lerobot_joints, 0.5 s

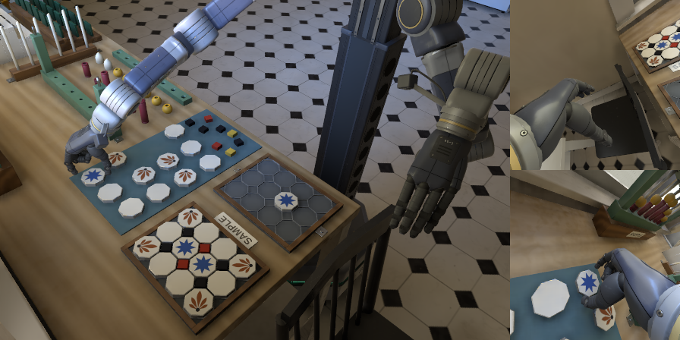R joints 9 63 -56 28 14 -63 69, 718 -244 29, 0 1 -100, 73 -69 0, 45, tips 15 6 124, 15 88 126, 6 43 74, -10 40 66, -21 39 60. L joints 73 45 -39 112 42 -104 3, 422 420 231, 0 0 -100, -98 -19 0, 96, tips 15 12 123, 21 -106 124, 4 -106 125, -13 -107 122, -28 -104 102. Torso joints 604. Base. Camera 952 539 741, -53 -49 -69, -71 71 4
{"right_j1.pos": 8.8, "right_j2.pos": 63.2, "right_j3.pos": -55.9, "right_j4.pos": 27.8, "right_j5.pos": 14.1, "right_j6.pos": -63.0, "right_j7.pos": 68.9, "right_grip.pos": 47, "right_thumb_x.pos": 15.5, "right_thumb_y.pos": 5.7, "right_thumb_z.pos": 124.4, "right_index_x.pos": 15.0, "right_index_y.pos": 87.7, "right_index_z.pos": 125.6, "right_middle_x.pos": 6.3, "right_middle_y.pos": 43.3, "right_middle_z.pos": 74.2, "right_ring_x.pos": -9.8, "right_ring_y.pos": 39.9, "right_ring_z.pos": 65.9, "right_little_x.pos": -21.0, "right_little_y.pos": 38.9, "right_little_z.pos": 59.6, "left_j1.pos": 73.4, "left_j2.pos": 45.3, "left_j3.pos": -39.0, "left_j4.pos": 112.0, "left_j5.pos": 41.8, "left_j6.pos": -103.9, "left_j7.pos": 3.4, "left_grip.pos": 100, "left_thumb_x.pos": 15.1, "left_thumb_y.pos": 12.0, "left_thumb_z.pos": 123.1, "left_index_x.pos": 21.1, "left_index_y.pos": -105.7, "left_index_z.pos": 124.2, "left_middle_x.pos": 4.0, "left_middle_y.pos": -106.2, "left_middle_z.pos": 125.3, "left_ring_x.pos": -12.5, "left_ring_y.pos": -106.9, "left_ring_z.pos": 121.5, "left_little_x.pos": -28.1, "left_little_y.pos": -104.4, "left_little_z.pos": 102.2, "t1.pos": 603.6, "forward.pos": 0.0, "left.pos": 0.0, "turn_left.pos": 0.0}

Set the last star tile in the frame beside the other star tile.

{"right_j1.pos": 7.4, "right_j2.pos": 62.9, "right_j3.pos": -55.9, "right_j4.pos": 24.6, "right_j5.pos": 13.8, "right_j6.pos": -60.4, "right_j7.pos": 69.3, "right_grip.pos": 47, "right_thumb_x.pos": 15.4, "right_thumb_y.pos": 5.8, "right_thumb_z.pos": 124.4, "right_index_x.pos": 15.1, "right_index_y.pos": 87.9, "right_index_z.pos": 125.6, "right_middle_x.pos": 6.3, "right_middle_y.pos": 43.3, "right_middle_z.pos": 74.3, "right_ring_x.pos": -9.8, "right_ring_y.pos": 39.8, "right_ring_z.pos": 65.9, "right_little_x.pos": -20.6, "right_little_y.pos": 38.9, "right_little_z.pos": 59.6, "left_j1.pos": 73.4, "left_j2.pos": 45.3, "left_j3.pos": -39.0, "left_j4.pos": 112.0, "left_j5.pos": 41.8, "left_j6.pos": -103.9, "left_j7.pos": 3.4, "left_grip.pos": 100, "left_thumb_x.pos": 15.1, "left_thumb_y.pos": 12.0, "left_thumb_z.pos": 123.1, "left_index_x.pos": 21.1, "left_index_y.pos": -105.7, "left_index_z.pos": 124.2, "left_middle_x.pos": 4.0, "left_middle_y.pos": -106.2, "left_middle_z.pos": 125.3, "left_ring_x.pos": -12.5, "left_ring_y.pos": -106.9, "left_ring_z.pos": 121.5, "left_little_x.pos": -28.1, "left_little_y.pos": -104.4, "left_little_z.pos": 102.2, "t1.pos": 603.6, "forward.pos": 0.0, "left.pos": 0.0, "turn_left.pos": 0.0}
